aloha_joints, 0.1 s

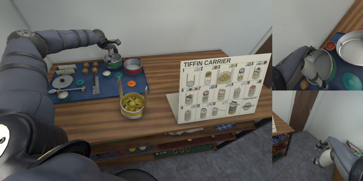R joints -42 48 113 129 86 -101 21, 209 -549 324, 35 -1 -94, 80 -52 30, 26, tips 15 26 124, 24 67 125, 6 67 125, -10 40 66, -21 39 59. L joints 101 60 -121 65 88 -38 28, 654 529 77, 0 0 -100, -96 -28 0, 96, tips 16 22 117, 21 -114 119, 4 -113 122, -13 -109 120, -28 -104 102. Torso joints 625. Head 30 49. Camera 119 40 544, 57 33 -75, 50 -87 0
[1.761, 1.039, -2.120, 1.129, 1.531, -0.670, 0.490, 1.00, 0.016, 0.022, 0.117, 0.021, -0.114, 0.119, 0.004, -0.113, 0.122, -0.013, -0.109, 0.120, -0.028, -0.104, 0.102, -0.742, 0.842, 1.975, 2.250, 1.496, -1.768, 0.371, 0.27, 0.015, 0.026, 0.124, 0.024, 0.067, 0.125, 0.006, 0.067, 0.125, -0.010, 0.040, 0.066, -0.021, 0.039, 0.059, 0.625, 0.520, 0.849]

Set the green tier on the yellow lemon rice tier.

[1.862, 1.043, -2.131, 1.171, 1.543, -0.752, 0.478, 1.00, 0.012, 0.019, 0.117, 0.021, -0.103, 0.123, 0.004, -0.104, 0.124, -0.012, -0.105, 0.122, -0.028, -0.104, 0.103, -0.742, 0.842, 1.975, 2.250, 1.496, -1.767, 0.371, 0.27, 0.015, 0.025, 0.124, 0.024, 0.066, 0.125, 0.006, 0.067, 0.126, -0.010, 0.040, 0.066, -0.021, 0.039, 0.059, 0.624, 0.519, 0.849]
